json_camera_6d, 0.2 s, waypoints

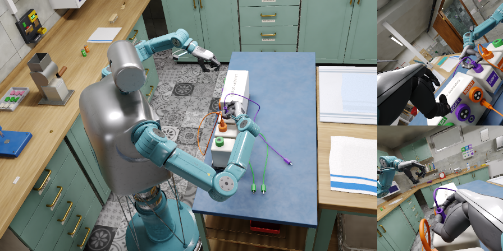R 157 -67 1643, -66 3 75, 50 -72 48, 1, tips 22 37 104, 19 61 109, 7 45 62. L 116 -252 1708, 44 75 50, -77 1 64, 14, tips 17 -26 106, 17 -68 107, 6 -44 74. Base. Camera 2158, -15 -70 -69
{"right": {"position": [0.157, -0.067, 1.643], "rotation": [-0.557, -0.688, -0.464, 0.498, -0.724, 0.477], "gripper": 0.001, "thumb": [0.022, 0.037, 0.104], "index": [0.019, 0.061, 0.109], "middle": [0.007, 0.045, 0.062]}, "left": {"position": [0.116, -0.252, 1.708], "rotation": [-0.473, 0.665, -0.578, -0.766, 0.014, 0.642], "gripper": 0.014, "thumb": [0.017, -0.026, 0.106], "index": [0.017, -0.068, 0.107], "middle": [0.006, -0.044, 0.074]}, "base": [0.000, 0.000, 0.000]}

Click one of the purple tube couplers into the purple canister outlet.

{"right": {"position": [0.157, -0.066, 1.643], "rotation": [-0.548, -0.697, -0.461, 0.501, -0.716, 0.487], "gripper": 0.000, "thumb": [0.020, 0.057, 0.092], "index": [0.023, 0.035, 0.090], "middle": [0.007, 0.045, 0.062]}, "left": {"position": [0.117, -0.252, 1.708], "rotation": [-0.473, 0.665, -0.578, -0.766, 0.013, 0.642], "gripper": 0.015, "thumb": [0.017, -0.026, 0.106], "index": [0.017, -0.068, 0.107], "middle": [0.006, -0.044, 0.074]}, "base": [0.000, 0.000, 0.000]}
